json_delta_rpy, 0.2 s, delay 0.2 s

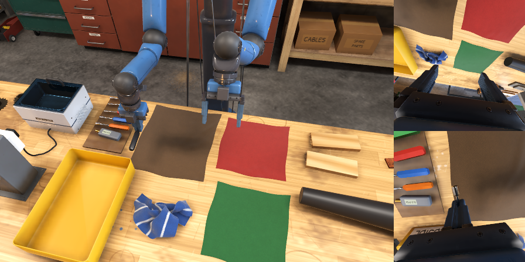R 545 -232 974, 0 -1 -100, 0 100 -1, 5. L 619 91 1145, 47 0 -88, 0 100 0, 94. Camera 1181 131 1799, -61 -13 -78, -16 99 -4

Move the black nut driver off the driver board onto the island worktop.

{"right": {"position": {"x": 0.6, "y": 1.3, "z": -0.1}, "rotation": {"roll": 0.0, "pitch": 0.0, "yaw": 1.1}, "grip": 0.00}}
